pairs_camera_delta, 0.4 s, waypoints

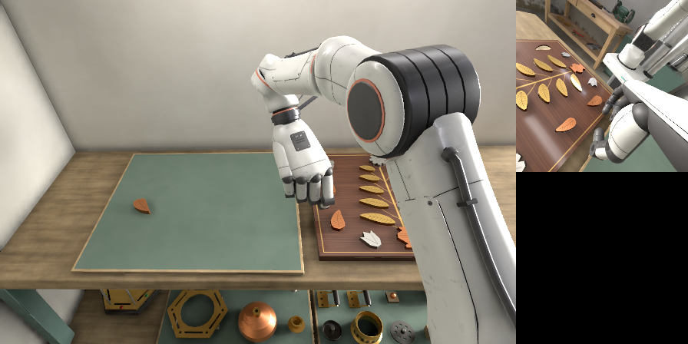R 132 58 782, 13 73 67, 32 61 -73, 22, tips 24 36 154, 24 97 157, 9 62 105, -14 56 92, -30 55 84. Base. Camera 605, -4 -76 -65

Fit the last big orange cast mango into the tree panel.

position x=-117 y=-2 z=+3 rotation rx=-0.2 ry=-21.0 rz=-19.8 thumb thumb_x=+0 thumb_y=-1 thumb_z=+1 index index_x=+0 index_y=+0 index_z=+0 middle middle_x=+0 middle_y=+0 middle_z=+0 ring ring_x=+0 ring_y=+1 ring_z=+2 little little_x=+0 little_y=+0 little_z=+0 | base forward=+0 left=+0 turn_left=+0.0
